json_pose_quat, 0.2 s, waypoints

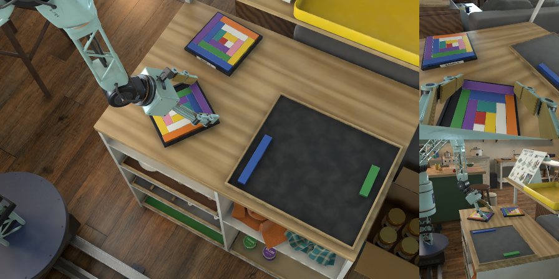R 624 -607 818, 57 -39 -73, -56 -83 0, 148. Base. Camera -67 -1173 2293, 35 29 -89, 51 -86 -8
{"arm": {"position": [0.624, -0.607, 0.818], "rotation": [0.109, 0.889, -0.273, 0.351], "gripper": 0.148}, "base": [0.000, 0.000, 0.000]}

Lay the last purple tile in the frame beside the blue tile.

{"arm": {"position": [0.625, -0.607, 0.813], "rotation": [0.108, 0.889, -0.274, 0.350], "gripper": 0.143}}
